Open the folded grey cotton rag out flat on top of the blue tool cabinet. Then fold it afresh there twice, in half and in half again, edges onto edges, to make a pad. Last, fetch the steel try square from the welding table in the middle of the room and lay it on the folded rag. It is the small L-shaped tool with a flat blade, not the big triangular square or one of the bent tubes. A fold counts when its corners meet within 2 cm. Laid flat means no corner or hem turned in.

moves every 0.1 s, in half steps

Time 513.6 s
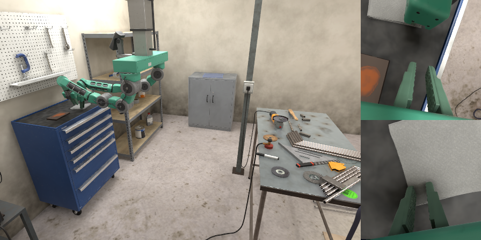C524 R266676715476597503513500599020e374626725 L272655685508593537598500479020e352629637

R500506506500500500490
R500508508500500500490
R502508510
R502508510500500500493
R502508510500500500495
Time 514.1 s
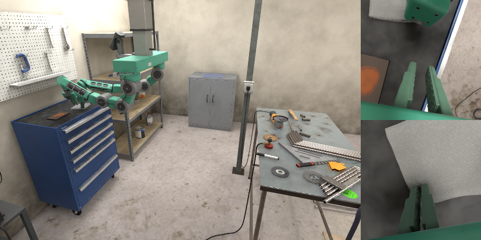C524 R266676717476597503513500599006e374627726 L272655685508593537598500479020e352629637

R502506507
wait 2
R501502501
R501494501
R501484501
R501468501
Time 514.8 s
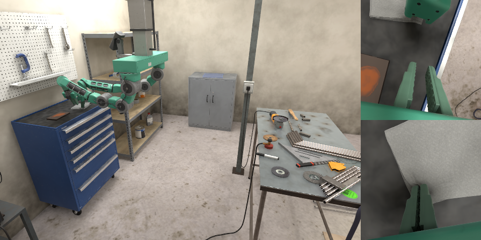C524 R266675718476597503513500599002e374627726 L272655685508593537598500479020e352629637

R500458500
R500468500
R500488500
hold
hold
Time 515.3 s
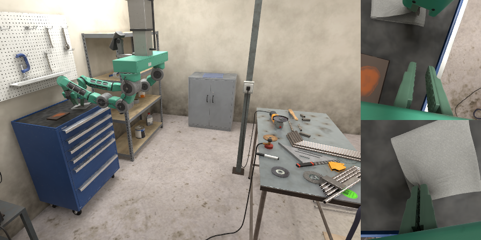C524 R266670718476597503513500599002e374625726 L272655685508593537598500479020e352629637

hold
R486480523500490508500 L484514529493496502500
R473462549502480516500 L466528559486492503500
R465456569502476521500 L463536581483490503500
R466468567502478518500 L472534584485490505500
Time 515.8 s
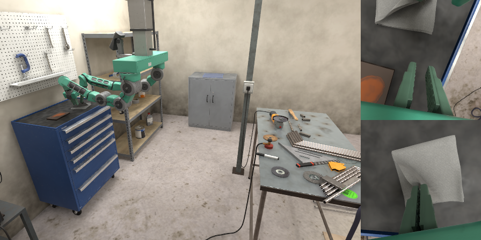C524 R262664726467595501503500600002e374625730 L267660694506595530599499483020e348626644

R472490561500486511500 L493536582
R471506559e493496519 L509536586496496501500e502488544
R473518560 L520536589e509494539
R476522554 L523532583
R485516536 L518522553
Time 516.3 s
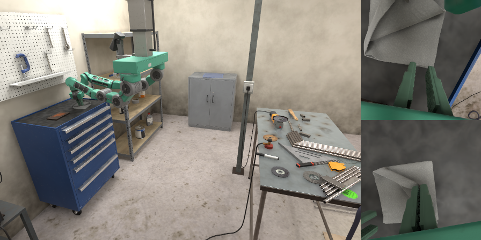C524 R255664740463593499496500600002e371623737 L268668713504597525599499486020e348624654

hold
R499502499 L500500500
hold
hold
hold
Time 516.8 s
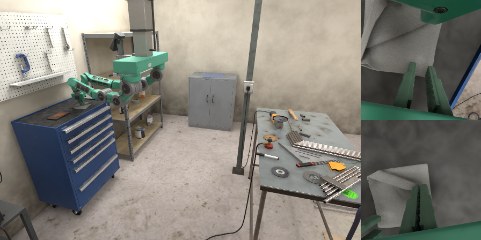C524 R254666743463593499496500600002e371622738 L270670718504597526599499486020e348624656

hold
L504514501499496501500
L509526503497494500500
L510532504497494500500
L504522501
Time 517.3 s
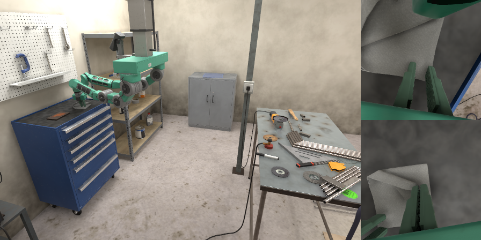C524 R254666743463593499496500600002e371622738 L271673718503597525599499489020e350627656

L500518500
L500514500
L500508500
hold
hold
L499504501500500500493
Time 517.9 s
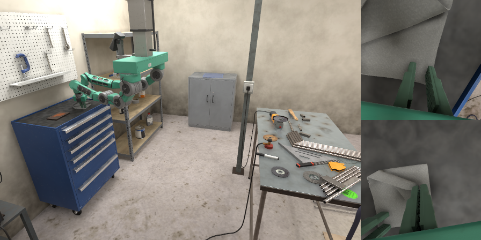C524 R254666743463593499496500600002e371622738 L271676718503597524599500490020e350629656

Re503484500 L494506503500500500490e499502501
L493508502
L492508500
L492508500500500500492
L493506502500500500495
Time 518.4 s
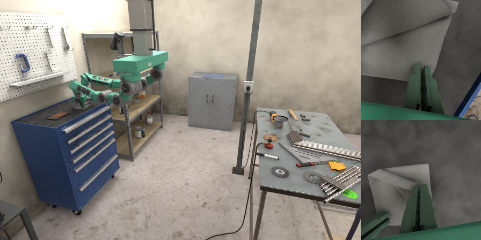C524 R254666742463593499496500600002e371620738 L269677719503597524599500490004e349628656

hold
hold
hold
hold
L500494500
L500482500
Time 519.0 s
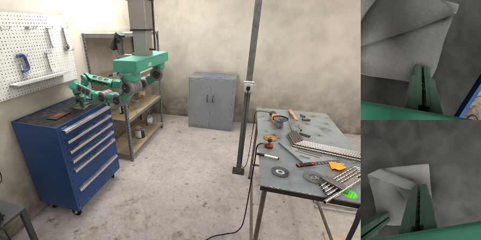C524 R254666743463593499496500600002e371620738 L269677719503597524599500490002e348627656

L499466499
L499458499
L500470500
hold
hold
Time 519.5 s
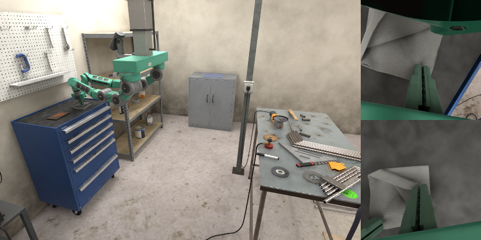C524 R254666743463593499496500600002e371620738 L269670719503597524599500490002e348625657

L500500500
hold
R514484505500504500500 L491480495497498509500
R538454515500512503500 L481446485496496524500
R560428524501518504500 L475418476496496535500
R568420527500520503500 L473410471495496540500
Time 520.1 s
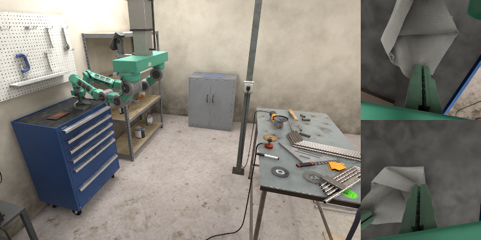C524 R260658745461592501503500600002e376626738 L265661716489597522599514491002e351627656

R560418527500520503500 L468406472494494538500
R546414530500520506500 L461400477497494538500
R522408532502516510500 L457398484501496534500
R495400534503508514500 L450396491505498527500
R471388533503502520500 L445388497508500524500
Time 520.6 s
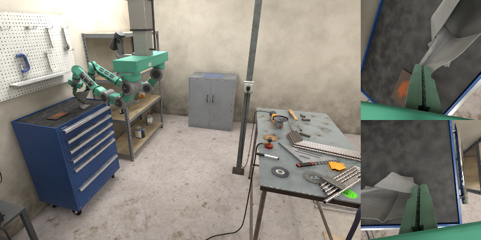C524 R269636753455589508517500599002e380625740 L256636711460589520591542495002e352625655

R458388532505500521500 L442388500509500522500
R455390532505500524500 L445392503510500521500
R455390532505500524500 L445392503510500521500
R464412526505500518500 L456410502509500517500
R480454512502500510500 L477454500
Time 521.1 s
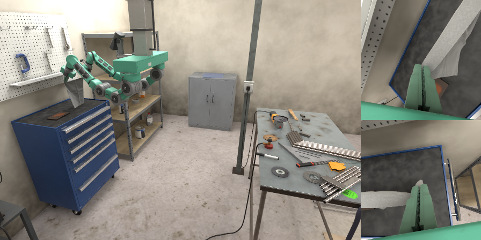C524 R258609760439578511517500599002e374613743 L242609711445579527582558499002e346612656

hold
R503504500 L503502500501500501500
hold
hold
hold
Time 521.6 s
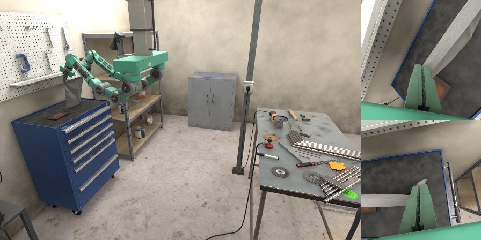C524 R258607761438578511517500599002e374612743 L242608711444578528581559499002e346612656

R454504516503500511500 L454504514504500510500
R407506533505500521500 L406506529510500521500
R379506545505500527500 L376506536513500527500
R386502543505500530500 L383504535513500527500
R423520531503500520500 L420520523507502518500
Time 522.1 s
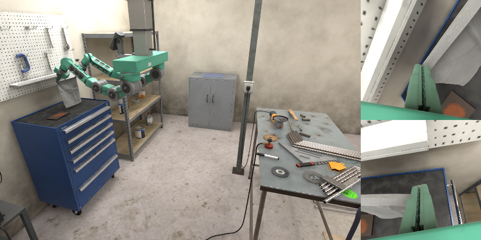C524 R237609768427567513517500599002e369606746 L221609717433566533571570504002e340606657

R466538515 L463540509500504508500
R521558495500500494500e514542497 L520560491490506496500e514534494
R566576480497500480500 L565576476483508486500
R589584471495500473500 L588584469480508481500
R593588470494500472500 L591590468481510479500
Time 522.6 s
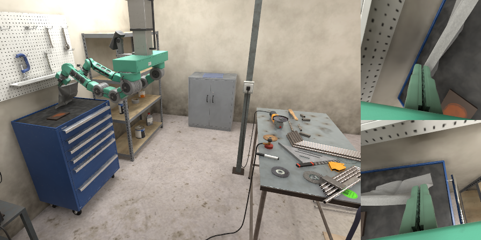C524 R244624767432572512517500599002e372616745 L227624715438572531574567494002e344615655

R590588470495500473500 L588586469481510479500
R588586469495500473500 L588588469480510478500
R588590469495500470500 L588590469478510476500
R589590471494500469500 L590592470478512476500
R587592473494500466500 L587592470480508472500
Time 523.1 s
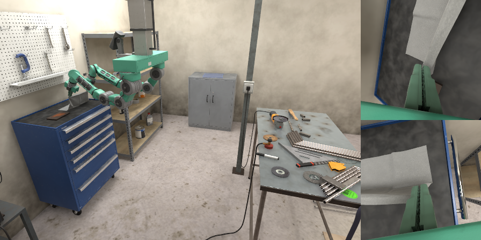C524 R264644760448585509517500599002e382632742 L247644708453585523583551479002e353631652

R587594473494500461500 L587594470480504466500
R583592474493500458500 L581592470481500462500
R577586474493500458500 L577588472481500462500
R566574477494500463500 L565574476482500466500
R553562482494500469500 L553562482484500471500
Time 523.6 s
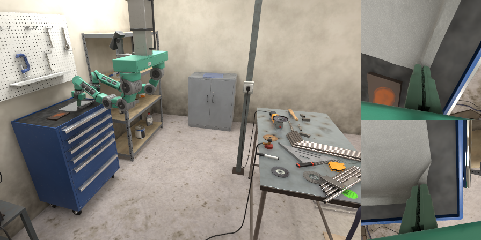C524 R286668753481598503517500598002e387637740 L269668700483598509593519470002e358636650

R545554488494500469500 L545552485485500472500
R538546489495500470500 L541548486487500473500
R524530492497500480500 L525530491493500482500
R511514497 L510512496
L501502499499500499500
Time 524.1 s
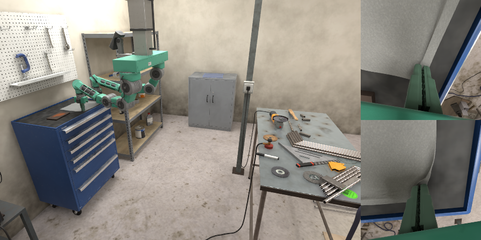C524 R294677751499600500517500598002e386636740 L277677698500600501595501469002e357634651

hold
R500500500 L500500500
hold
R499498499500500500506e494506503 Le496508501
R500492497
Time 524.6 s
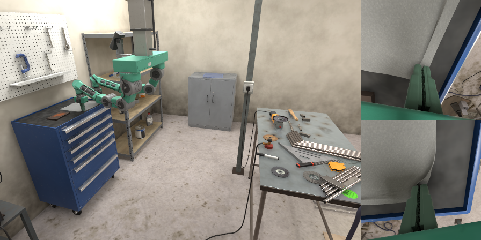C524 R294677751500600500517500598002e386636740 L277677698500600500595500469002e357634651

R501486493499500499518
R504482487
R508488483500500500533
R512492479
R514496480500500500518
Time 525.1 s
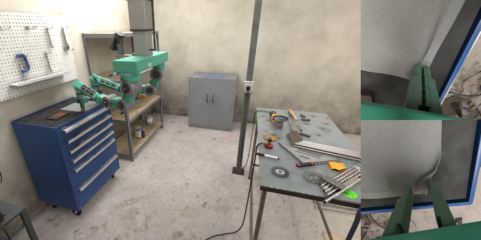C524 R296674747500600500518500598035e386636739 L277677698500600500595500469002e357635652

R508504486
R503512491
R500518497
R501516504500500500495
R506510517
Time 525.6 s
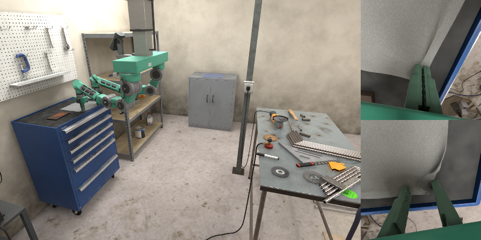C524 R296676746500600500517500598039e388638738 L277677698500600500595500469002e357635652

R509506528501500499490
R512506534
R512506534500500500490
R512506534500500500500
R512504534500500500495
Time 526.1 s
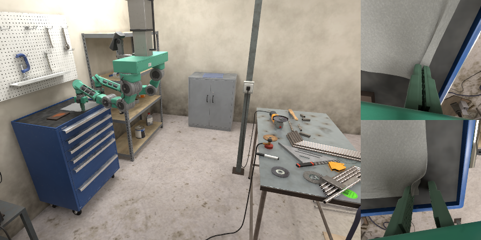C524 R299677753499600500517500598028e389639741 L277677698500600500595500469002e357635652

R513504535
R513504535501500499495
R511504532
R509504528
R507504518500500500500
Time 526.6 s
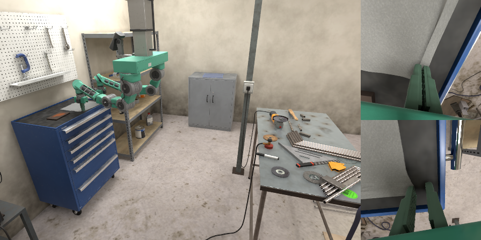C524 R301677761500600500517500598019e391640744 L277677698500600500595500469002e357635652

hold
hold
hold
R500496500 L501506499499500499522
R500488500500496500500 L501510499
R492476500500478503500 L501508499500500500500
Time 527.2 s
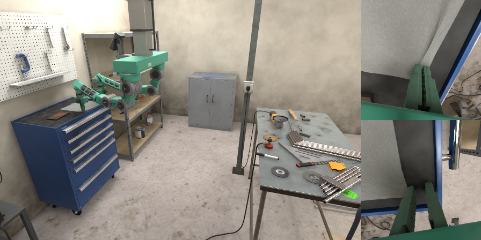C524 R302677762500600500516500599018e391639744 L277678698500600500595500469004e357635652

R484470499500456508500
R480468495500444511500 L501504499
R481472488499442510500e499480499 L503504500e500504500
R483478481499442507500 L504504499
R484482476499442507500 L503500500
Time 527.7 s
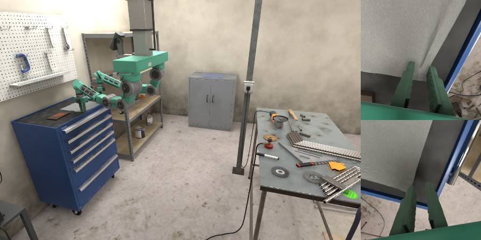C524 R298670761493600498477501597018e390635744 L277677698500600500595500469024e357635652

R488486472496442507500 L503488500
R490486471496442507500 L503472500501500499497
R491488472496442507500 L501458499511500497500
R492488476496442507500 L501454496521500493496
R498492482494442506500 L503458491527500490500
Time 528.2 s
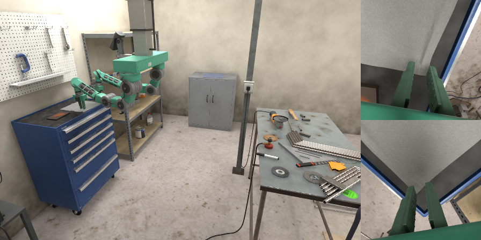C524 R295666753490599490428500570018e390632744 L278670697502600507595500469021e356633650

R501492487493442504500 L503458494527500490500
R503492494493442504500 L503472497518500495500
R504494496493448504500 L500488500507500498500
R504498499494464503500
hold
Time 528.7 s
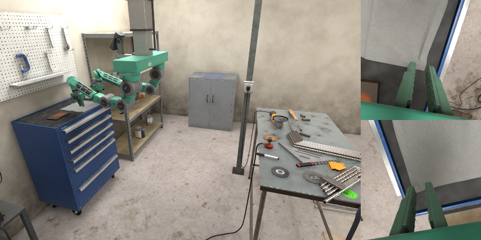C524 R295665751493598481406500533018e389629745 L278665697506598520595500469020e355633646

L500500500
hold
hold
L501518499500500500490
L503534497500500500480
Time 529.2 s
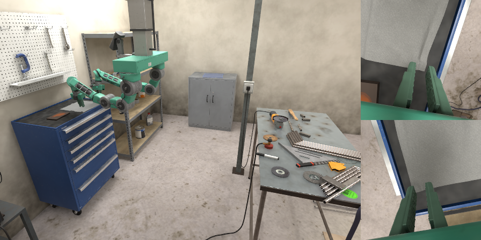C524 R295665751494598480405500531018e389628745 L278667696506598520595500469020e355634646

L506544497
L504538499
L501532499
L500524500
L500516500
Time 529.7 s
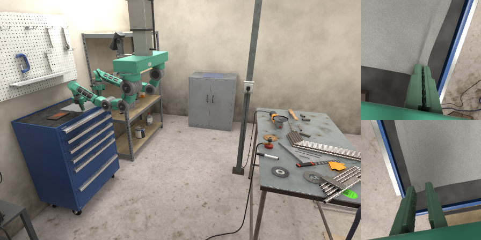C524 R295665751494598480405500531018e389628745 L279675696506598520595500469000e357639645

L500518500
L500516500
L500516500500500500514
hold
hold
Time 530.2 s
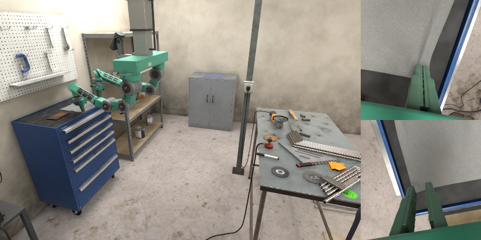C524 R295665751494598480405500531018e389628745 L279678696506598520595500469000e357641645

hold
hold
hold
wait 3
L504506499
hold
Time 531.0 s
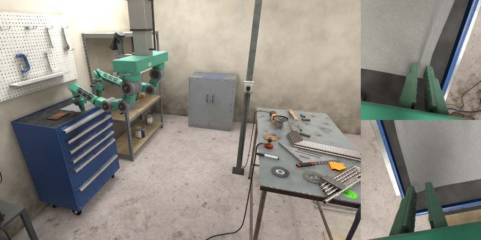C524 R295665751494598480405500531018e389629745 L278677696506598520595500469013e357640645

L501504499
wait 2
L501502499
L501492499
L501476499
L500450500
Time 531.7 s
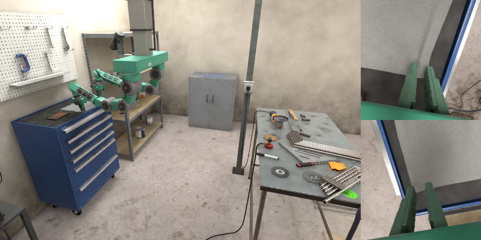C524 R295665751494598480405500531018e389629745 L279676696507598520595500469014e357640645

L499434501
L499450501
hold
hold
hold
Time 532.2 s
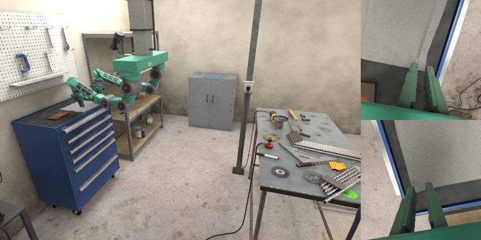C524 R295665751494598480405500531018e389629745 L279666696507598520595500469014e356635646

hold
R500514497 L499514501503500500503
R503532494497502500500e510514498 L499528504504502499505
R505544491496502501500 L500538506
R504540493496502501500 L502532507504502499506
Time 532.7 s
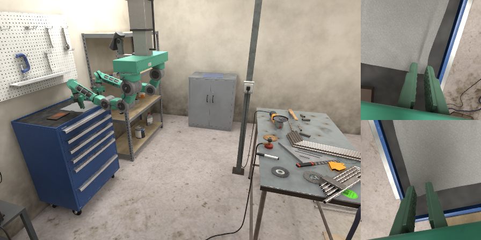C524 R296670750493597479405500531018e390631745 L278671697508597521595499468016e356637646

R500534494496502501500 L500528506
R499528496 L500526503
R501522499 L499522501
R500516500 L500518500
R500510500
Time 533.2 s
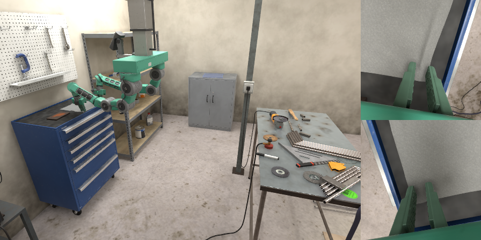C524 R296676749492597477405500532018e391635745 L278677698508597523595500468020e356640645

L500504500
hold
hold
R497506500500500500494 L499506501500502500492
R496508501500500500491 L494508503500502500490
R493510502 L494508503
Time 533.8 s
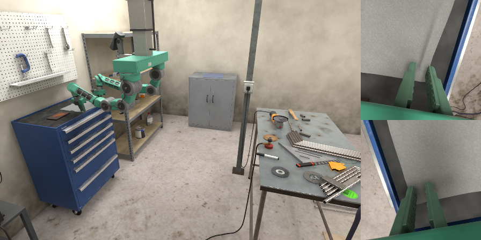C524 R295677750492597477405500532016e391635745 L277677698508597523594500467020e356640646

R493510502 L494510503
R494510500500500500493 L494510503
R496510501 L494510503500500500493
L499508501500500500495
R500508500500500500495
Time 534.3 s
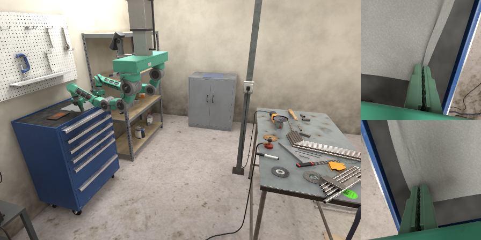C524 R293677750492597477405500532002e390634745 L276677699508597523594500467002e355639646

hold
R503506500 L501504499
R503498500 L501496499
R503486500 L501484499
R500468500 L500468500
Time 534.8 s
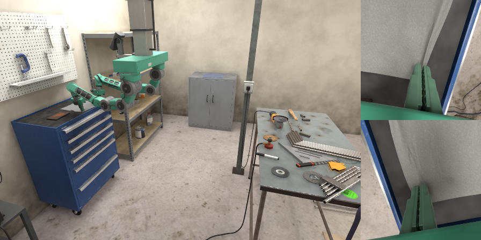C524 R294676750492597477405500532001e389634745 L276676698508597523594500467002e355639646

R497458500 L499458501
R499470501 L499470501
R501488499 L500486500
hold
R500500500
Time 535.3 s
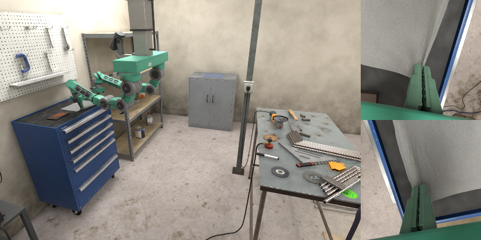C524 R294671750492597477405500532001e389632745 L276671699508597523594500467002e354636647

hold
hold
hold
R500514500
R500526500
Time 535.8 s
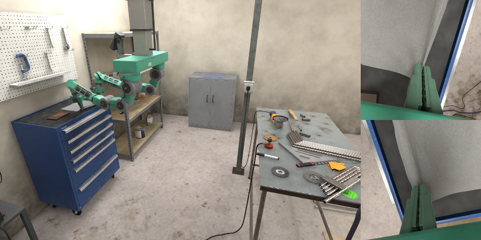C524 R293672750492597477405500532001e389632746 L276671699508597523594500467002e354636647

R501530499
R501522499500500500514
R500514500
hold
hold
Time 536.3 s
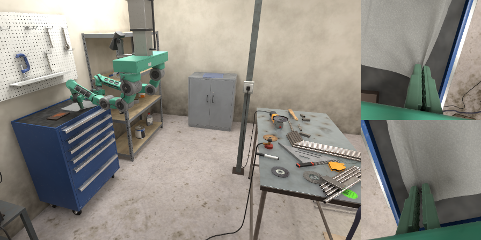C524 R294676750492597477405500532011e389634745 L276671699508597523594500467002e354636647

hold
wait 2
R500504500
R500506503
hold
R501504501
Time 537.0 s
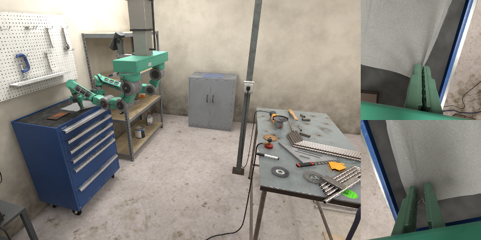C524 R293677750492597477405500532015e389634745 L276671699508597523594500467002e354636647

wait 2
R501508499501500499493
R501510499501500499493
R501510499500500500493
R501512499
hold
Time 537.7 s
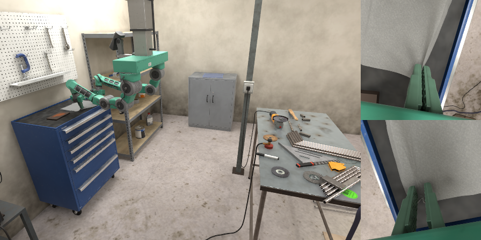C524 R293677750492597477405499532012e389635745 L276671699508597523594500467002e354636647

R501512499499500499494
hold
R501508499500500500495
hold
R503506500
